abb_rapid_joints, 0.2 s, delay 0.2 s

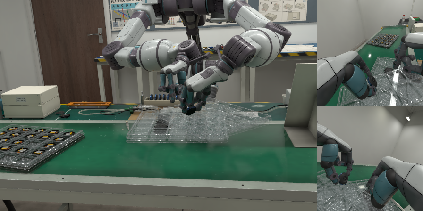R joints 85 11 -77 92 -2 -93 102, 821 135 126, 45 7 -89, 81 -45 37, 0, tips 30 54 100, 26 60 154, 8 54 93. L joints 86 38 -54 62 97 -64 -23, 888 229 113, -21 -32 -92, -78 63 -4, 21, tips 22 -29 153, 23 -86 155, 8 -56 79. Torso joints 441. Base. Camera 1962 519 441, -90 -35 -27, -34 94 -6
T_ROB_R: MoveAbsJ [85.3,10.8,-77.2,91.7,-1.9,-93.1,101.8], vmax, fine, tool0;
T_ROB_R: g_MoveTo 0.0;
T_ROB_R: Set_thumb [29.8,54.3,99.8];
T_ROB_R: Set_index [25.8,59.8,153.7];
T_ROB_R: Set_middle [8.0,54.3,93.1];
T_ROB_L: MoveAbsJ [86.2,37.6,-53.6,62.3,96.7,-63.9,-23.2], vmax, fine, tool0;
T_ROB_L: g_MoveTo 21.4;
T_ROB_L: Set_thumb [21.5,-28.8,153.0];
T_ROB_L: Set_index [23.0,-85.5,154.6];
T_ROB_L: Set_middle [8.4,-55.6,79.0];
Set_torso [440.7];
Set_base [0.0,0.0,0.0];

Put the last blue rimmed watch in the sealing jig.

T_ROB_R: MoveAbsJ [73.9,31.9,-63.8,111.7,6.4,-63.7,73.8], vmax, fine, tool0;
T_ROB_R: Set_thumb [29.8,54.4,99.6];
T_ROB_R: Set_index [25.7,59.5,153.9];
T_ROB_R: Set_middle [8.0,54.3,93.0];
T_ROB_L: MoveAbsJ [87.4,37.6,-53.9,67.6,99.2,-71.0,-33.3], vmax, fine, tool0;
T_ROB_L: g_MoveTo 6.1;
T_ROB_L: Set_thumb [22.5,-40.4,151.0];
T_ROB_L: Set_index [24.5,-74.2,152.1];
T_ROB_L: Set_middle [8.5,-54.8,79.5];
Set_base [0.0,-0.1,0.0];
